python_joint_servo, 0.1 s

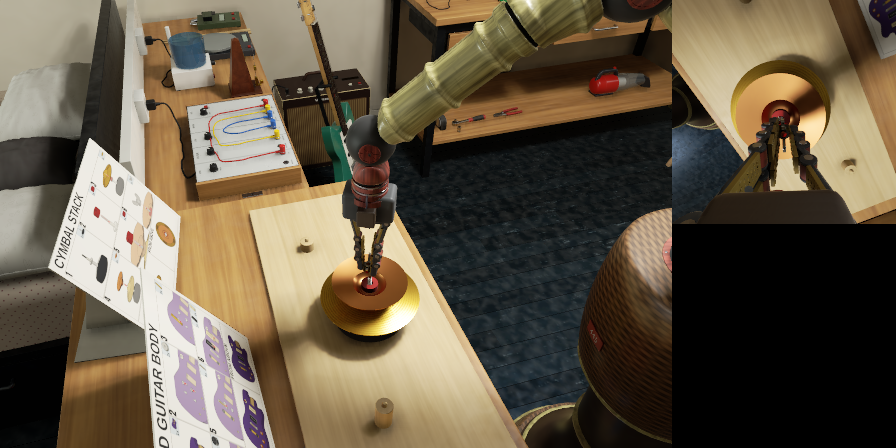R joints 10 23 34 77 -1 46 -85, 647 -108 165, 0 -1 -100, 97 -24 0, 13. Torso joints 300. Base. Camera 733 648 921, -2 -75 -66, -100 5 -2
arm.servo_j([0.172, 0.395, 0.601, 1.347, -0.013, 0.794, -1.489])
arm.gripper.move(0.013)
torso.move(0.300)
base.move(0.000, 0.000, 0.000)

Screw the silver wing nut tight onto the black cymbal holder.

arm.servo_j([0.157, 0.403, 0.606, 1.347, -0.004, 0.785, -1.497])
arm.gripper.move(0.000)
